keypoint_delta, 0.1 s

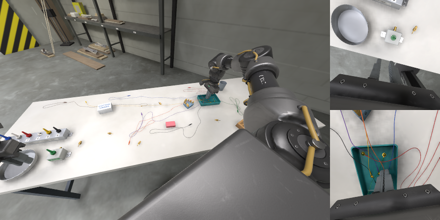R 333 571 652, 0 100 0, -31 0 95, 1. L -556 457 140, 0 100 0, 97 0 24, 22. Base. Head -32 48. Camera 599, 0 74 67, 100 0 0

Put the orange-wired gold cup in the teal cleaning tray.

R500508500506500481494500521 L500500500 B500500500
